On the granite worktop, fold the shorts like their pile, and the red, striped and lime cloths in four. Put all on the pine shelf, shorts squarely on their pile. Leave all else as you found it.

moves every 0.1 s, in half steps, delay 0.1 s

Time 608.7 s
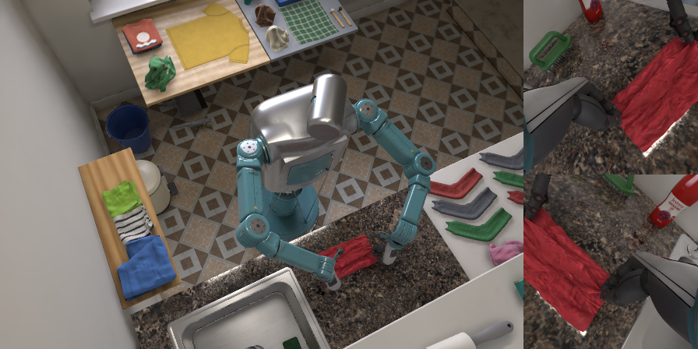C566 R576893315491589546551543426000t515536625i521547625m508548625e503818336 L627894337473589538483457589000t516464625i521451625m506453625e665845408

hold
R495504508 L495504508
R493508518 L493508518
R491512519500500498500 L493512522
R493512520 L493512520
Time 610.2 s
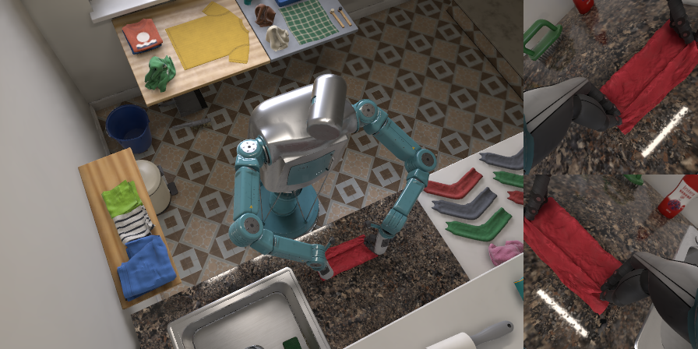C566 R572900325494590543552540424000t515536625i521547625m508548625e497817336 L622900347473590535481460590000t516464625i521451625m506453625e669850415

hold
R500480496498500498500 L502480496498500500500
R503460490496500498500 L505460490494500498500
R505448486494500498500 L507450486494500498500
R507450484494500498500 L509452485494500500500
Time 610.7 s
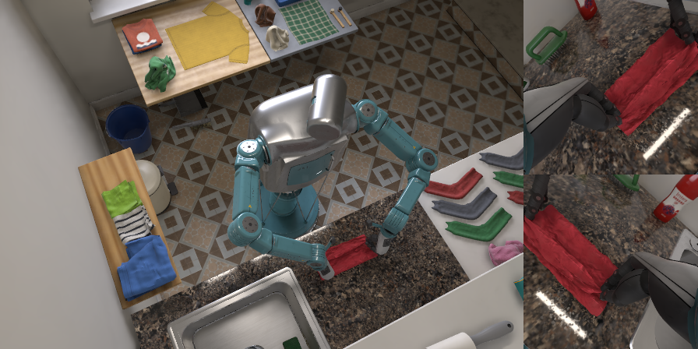C566 R573894323495591541552538423000t515536625i521547625m508548625e496814336 L623894345474591532481462591000t516464625i521451625m506453625e669847414

R507452480496500498500 L509452481494498500500e501472492
R510454475496500498500 L512456477494498498500
R512460469494500498500 L514460469494500498500
R516470465494502498500 L516468465494500500500
R519476459494502498500e516494501 L519476459494498500500
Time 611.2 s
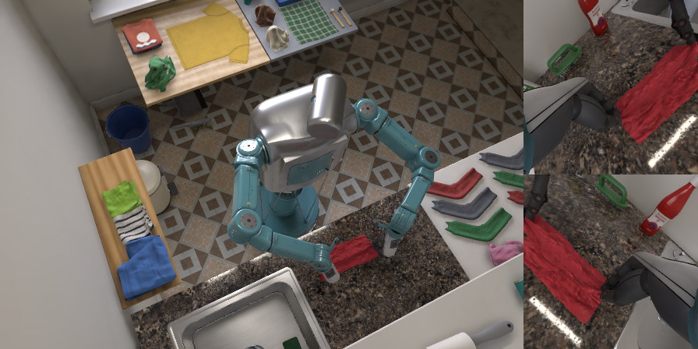C566 R576883316497593537552533422000t515536625i521547625m508548625e497811337 L626883338475593527480467592000t516464625i521451625m506453625e668841411

R519486457494500498500e522498499 L519484457494498498500
R519496453496500498500 L521496455
R519508455 L521508455
R519520459502500500500 L519520459502500500500
R514530469504500502500 L514530469504502500500
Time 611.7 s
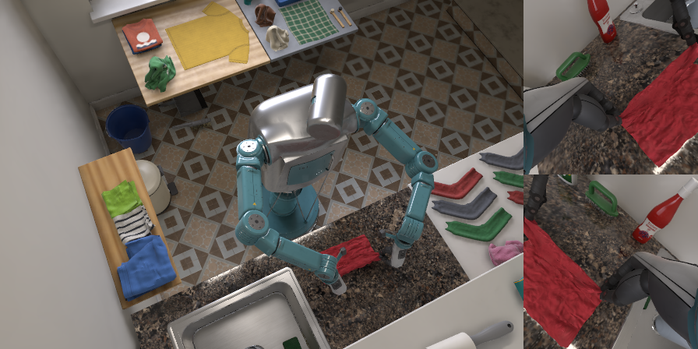C566 R581883305498593536553531421000t515536625i521547625m508548625e504814336 L631883327475593526479469593000t516464625i521451625m506453625e663840405

R505536488506500502500 L505536488506502502500
R495534510506498502500 L495534510506502502500
R488528527506498502500 L488528527506500500500
R484520535 L486520535504500500500
R484518535502500502500e482488501 L486520535
